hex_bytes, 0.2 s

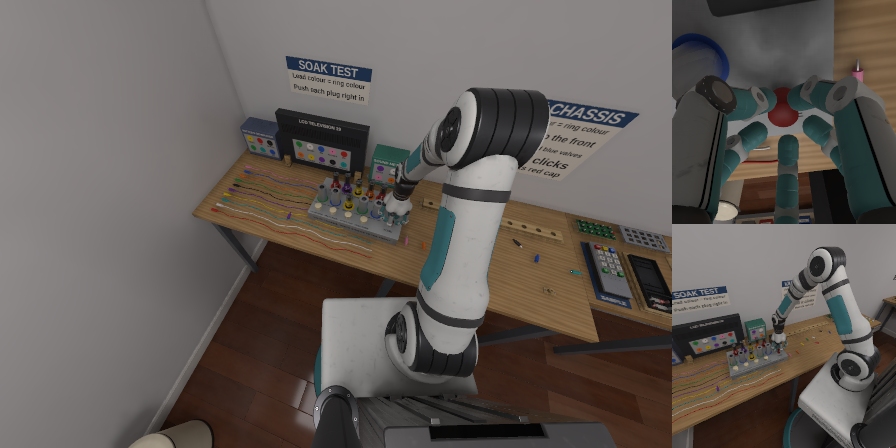R 230 756 516, 0 100 -1, 12 -1 -99, 31, tips 0 -23 146, 21 -10 146, 16 17 146, -11 21 146, -23 -4 146. Base. Camera 857, 0 84 55, 100 0 0

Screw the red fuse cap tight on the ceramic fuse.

7E88085FB8038037ACCB88007EE7FE81B8057FD80A81A8017E68088017F17EE7FE800800800
